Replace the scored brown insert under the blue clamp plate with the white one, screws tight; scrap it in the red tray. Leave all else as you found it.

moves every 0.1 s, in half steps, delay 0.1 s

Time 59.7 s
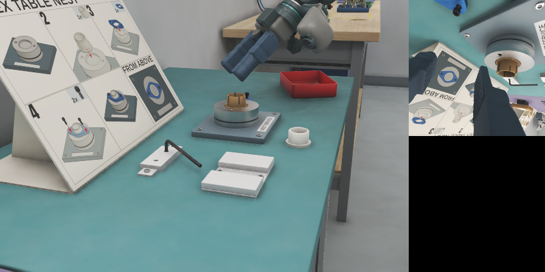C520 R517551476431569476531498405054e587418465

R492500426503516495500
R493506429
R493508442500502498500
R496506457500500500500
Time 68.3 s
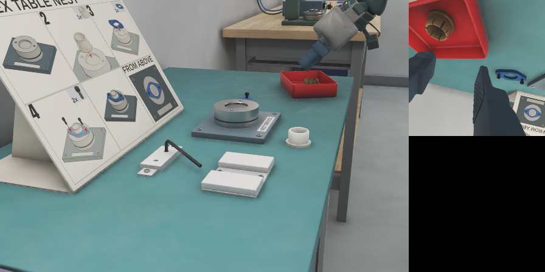C520 R559554508440574529458501409055e607413474

R476498356497446499500
R477498357496444501500
R478498356496444501500
R480498355496442502500
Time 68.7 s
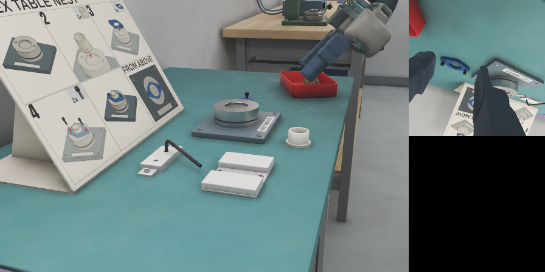C520 R554554480435576505493500400055e602411469

R479498355498440504500
R480500358497438506500
R484504371497442505500
R491512390496450505500
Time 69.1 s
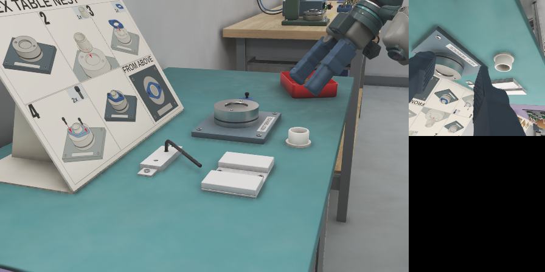C520 R550554452437575478533500406055e594411463

R494518420497464505500
R498522448497476505500
R499516473498488503500
hold
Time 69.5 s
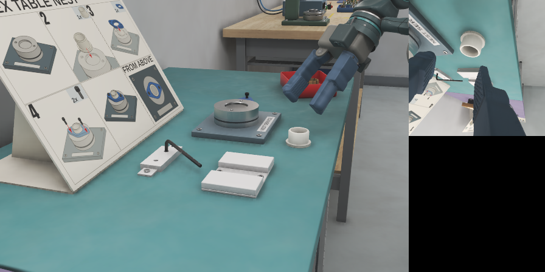C520 R548557435443572461557500418055e585416461

R501500498
hold
hold
hold
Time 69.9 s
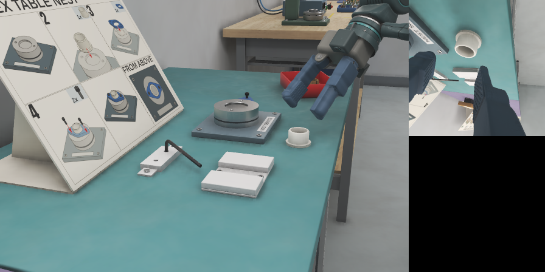C520 R548559434444572459558500419055e584417461

hold
hold
R503498500
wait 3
R495508494500500500496
R487516491500498500488
R478528489
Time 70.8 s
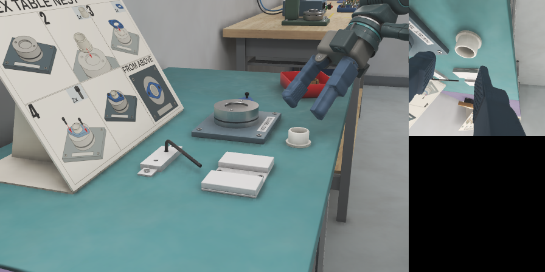C520 R548559433444572459558500419055e584418461

R477530491
R483532492
R491528498
R497522500
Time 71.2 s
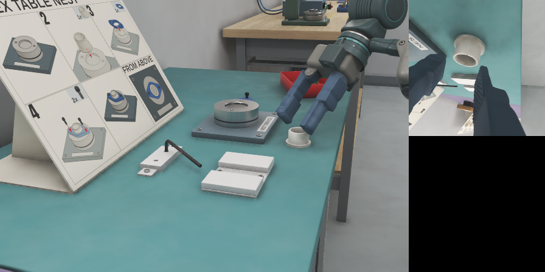C520 R543566432444572458559499419043e578424461

R502514501
R502506501
hold
hold
